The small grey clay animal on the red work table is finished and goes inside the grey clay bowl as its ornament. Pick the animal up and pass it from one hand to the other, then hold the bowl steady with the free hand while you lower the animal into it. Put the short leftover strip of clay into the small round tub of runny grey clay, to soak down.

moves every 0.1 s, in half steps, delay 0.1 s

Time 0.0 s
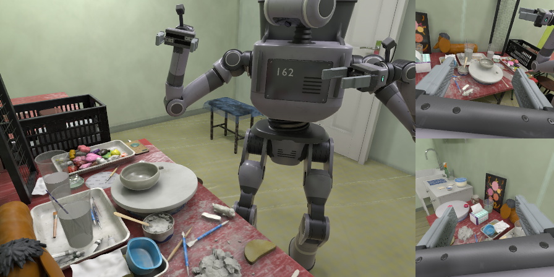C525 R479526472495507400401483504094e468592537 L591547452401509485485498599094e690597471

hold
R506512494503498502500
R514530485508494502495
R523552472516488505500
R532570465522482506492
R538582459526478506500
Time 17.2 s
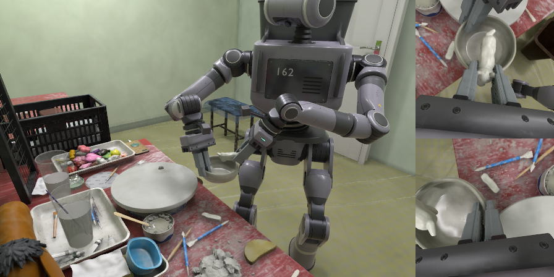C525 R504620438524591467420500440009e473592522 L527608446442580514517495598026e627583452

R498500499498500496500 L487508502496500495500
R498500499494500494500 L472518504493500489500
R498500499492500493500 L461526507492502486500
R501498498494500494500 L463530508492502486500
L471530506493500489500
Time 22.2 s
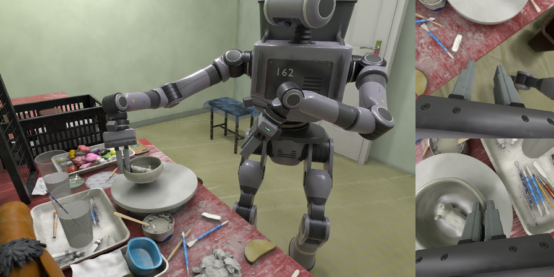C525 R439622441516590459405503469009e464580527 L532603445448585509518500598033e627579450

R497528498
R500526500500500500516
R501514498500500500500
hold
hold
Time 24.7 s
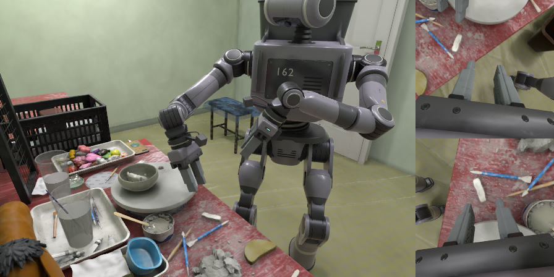C525 R501626427535592481453500412036e479588508 L532603445448585509518500598033e627578450

R536558491499480502500
R525540494500486500500
R513520498
hold
hold
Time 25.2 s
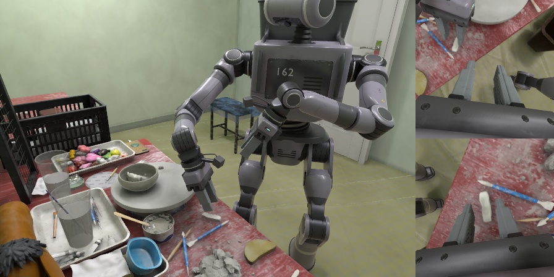C525 R509639425537592488468500405036e485591503 L532603445448585509518500598033e627578450

hold
hold
R498514499500500500497
R498530499500500500496
R500538500
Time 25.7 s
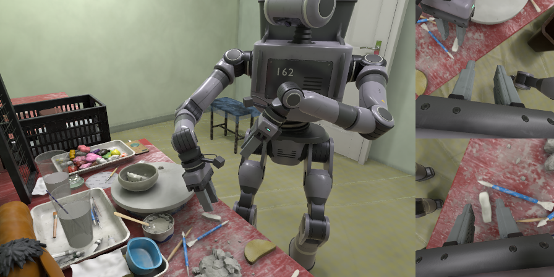C525 R509640425537592487467500405036e485591504 L532603445448585509518500598033e627578450

R500534500
R500528500
R500524500
R500516500
hold
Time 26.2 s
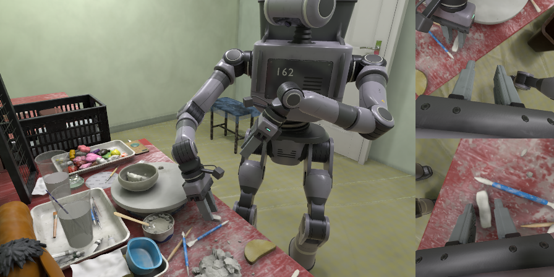C525 R509648425537592487468500405032e487593504 L532603445448585509518500598033e627578450

hold
R500500500500500500484
hold
hold
hold
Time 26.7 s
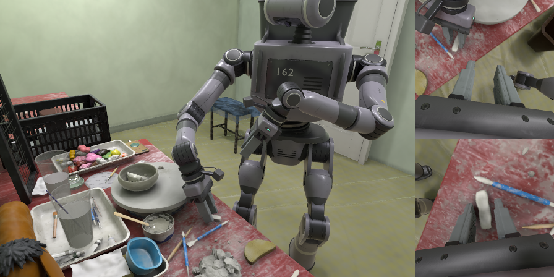C525 R509649425537592488468500405023e487594504 L532603445448585509518500598033e627578450

hold
hold
R495482497501508503500
R490464494501516505500
R482444492499524509500
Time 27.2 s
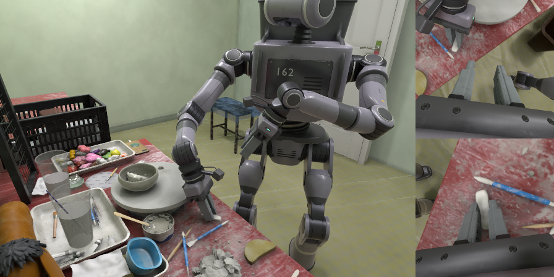C525 R509648425536592487466500406017e487593504 L532603445448585509518500598033e627578450

R478436490500528512500e486488504
R471440486502532513500
R483466490502522508500
R490490497
hold
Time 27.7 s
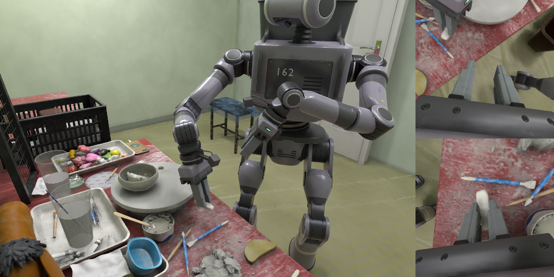C525 R504634422524595481445497416016e484590504 L532603445448585509518500598033e627578450

R500500500
R501498498500502500500
R491494495501510503500
R478488490500518507500
R470486487501524510500
